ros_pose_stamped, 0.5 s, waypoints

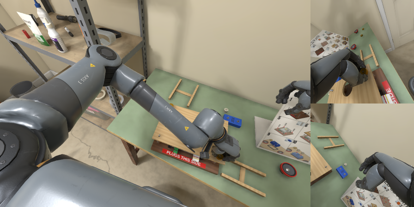R 536 -304 1106, -1 -1 -100, 97 26 -1, 30, tips 17 24 123, 26 70 124, 6 70 125, -13 40 67. L 362 -162 928, 0 0 -100, -9 100 0, 15, tips 17 -30 123, 25 -64 124, 6 -61 123, -13 -41 58. Base. Camera 120 26 1493, 56 20 -80, 34 -94 0
right_pose: {position: {x: 0.5363, y: -0.3040, z: 1.1062}, orientation: {x: -0.609, y: -0.793, z: 0.009, w: 0.000}}
right_gripper: {position: 0.0298}
right_thumb: {thumb_x: 0.0166, thumb_y: 0.0235, thumb_z: 0.1234}
right_index: {index_x: 0.0256, index_y: 0.0697, index_z: 0.1244}
right_middle: {middle_x: 0.0056, middle_y: 0.0699, middle_z: 0.1248}
right_ring: {ring_x: -0.0131, ring_y: 0.0399, ring_z: 0.0665}
left_pose: {position: {x: 0.3622, y: -0.1618, z: 0.9280}, orientation: {x: -0.047, y: 0.999, z: 0.000, w: 0.001}}
left_gripper: {position: 0.0155}
left_thumb: {thumb_x: 0.0169, thumb_y: -0.0302, thumb_z: 0.1229}
left_index: {index_x: 0.0250, index_y: -0.0638, index_z: 0.1245}
left_middle: {middle_x: 0.0056, middle_y: -0.0606, middle_z: 0.1232}
left_ring: {ring_x: -0.0134, ring_y: -0.0414, ring_z: 0.0576}
base: {forward: 0.0000, left: 0.0000, turn_left: 0.000}

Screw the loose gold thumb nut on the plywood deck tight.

right_pose: {position: {x: 0.5361, y: -0.3047, z: 1.1063}, orientation: {x: -0.608, y: -0.794, z: 0.008, w: 0.001}}
right_gripper: {position: 0.0301}
right_thumb: {thumb_x: 0.0170, thumb_y: 0.0236, thumb_z: 0.1235}
right_index: {index_x: 0.0259, index_y: 0.0689, index_z: 0.1244}
right_middle: {middle_x: 0.0056, middle_y: 0.0698, middle_z: 0.1248}
right_ring: {ring_x: -0.0132, ring_y: 0.0400, ring_z: 0.0664}
left_pose: {position: {x: 0.3632, y: -0.1629, z: 0.9258}, orientation: {x: 0.223, y: 0.975, z: 0.002, w: 0.002}}
left_gripper: {position: 0.0001}
left_thumb: {thumb_x: 0.0197, thumb_y: -0.0535, thumb_z: 0.1141}
left_index: {index_x: 0.0240, index_y: -0.0505, index_z: 0.1200}
left_middle: {middle_x: 0.0056, middle_y: -0.0520, middle_z: 0.1193}
left_ring: {ring_x: -0.0134, ring_y: -0.0421, ring_z: 0.0562}
